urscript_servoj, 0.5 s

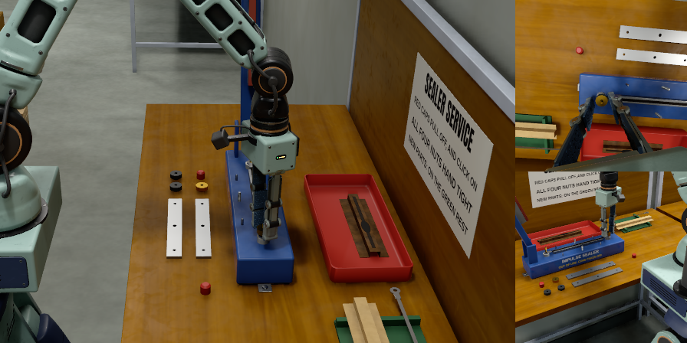R joints -26 26 -21 114 14 42 157, 463 66 100, 1 0 -100, -34 94 0, 33. Torso joints 384. Base. Camera 324 -1057 806, 9 88 -47, 100 -9 4
servoj([-0.4610, 0.4530, -0.3696, 1.9980, 0.2410, 0.7251, 2.7383])
rq_move(193)
set_torso([0.384])
set_base([0.000, 0.000, 0.0000])

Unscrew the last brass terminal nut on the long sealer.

servoj([-0.3428, 0.4385, -0.2308, 1.9973, 0.1550, 0.7175, 2.2110])
rq_move(254)
